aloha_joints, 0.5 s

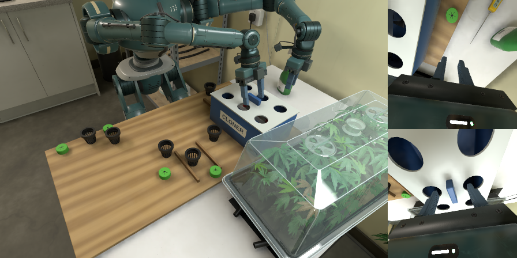R joints 103 -19 -106 57 -87 73 -107, 507 175 159, 34 3 -94, -7 100 1, 69. L joints 109 53 -112 81 -78 86 -138, 517 359 164, -2 1 -100, -28 96 2, 28. Torso joints 302. Base. Camera 1003 -400 681, -61 39 -68, 53 85 1
[1.896, 0.933, -1.953, 1.420, -1.365, 1.506, -2.417, 0.25, 1.806, -0.334, -1.853, 1.003, -1.527, 1.277, -1.861, 0.62, 0.302, 0.000, 0.000, 0.000]

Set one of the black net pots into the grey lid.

[1.896, 0.933, -1.953, 1.420, -1.365, 1.507, -2.416, 0.25, 1.868, -0.267, -1.813, 1.092, -1.494, 1.323, -1.841, 0.62, 0.302, 0.000, 0.000, 0.000]
